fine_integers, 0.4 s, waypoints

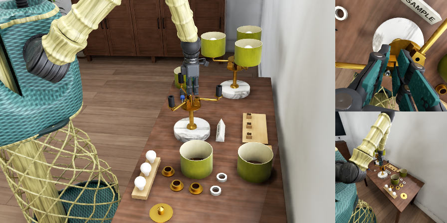R 651 -243 222, -1 0 -100, -36 -93 0, 16. Base. Camera 0 -1370 937, 35 77 -53, 89 -46 -7
65108,-24276,22229,30874,-5776,-80,1567,0,0,0

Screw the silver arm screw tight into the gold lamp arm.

65074,-22898,22197,30921,5797,-43,1566,8,0,0
